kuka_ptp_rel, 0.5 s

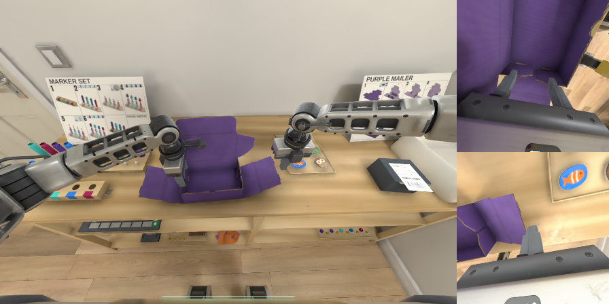R joints 90 43 -112 100 -95 69 -126, 439 -197 906, 1 0 -100, 7 -100 0, 0. L joints 54 39 -70 103 62 -91 -28, 418 162 882, 1 0 -100, -100 -7 -1, 63. Torso joints 474. Base. Head 0 49. Camera 117 -1 1345, 66 0 -75, 0 -100 0

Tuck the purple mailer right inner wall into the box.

R: PTP_REL {A1 -2.67, A2 -2.15, A3 -0.24, A4 -3.89, A5 -0.48, A6 -1.75, A7 -2.51}
R: GRIP(0.3)
L: PTP_REL {A1 0.01, A2 -0.02, A3 0.00, A4 -0.06, A5 0.01, A6 0.01, A7 -0.03}
L: GRIP(64.6)
